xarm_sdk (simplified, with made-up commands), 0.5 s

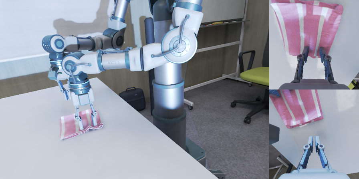R 427 -129 78, 0 0 -100, 95 -31 0, 6. L 388 37 19, 2 0 -100, -100 0 -2, 35. Base. Camera 435 599 334, -37 -86 -36, -90 43 -10
right.set_servo_cartesian([427.4, -128.5, 78.5, -180.0, 0.0, 72.1])
right.set_gripper_position(52)
left.set_servo_cartesian([387.7, 36.6, 19.0, -178.6, 0.0, -90.2])
left.set_gripper_position(314)
base.move(0.0, 0.0, 0.0)

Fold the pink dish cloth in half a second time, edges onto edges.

right.set_servo_cartesian([458.9, -92.2, 38.1, -180.5, -0.5, 89.0])
right.set_gripper_position(0)
left.set_servo_cartesian([387.6, 36.6, 18.5, -178.6, 0.0, -90.2])
base.move(0.0, -0.2, 0.0)
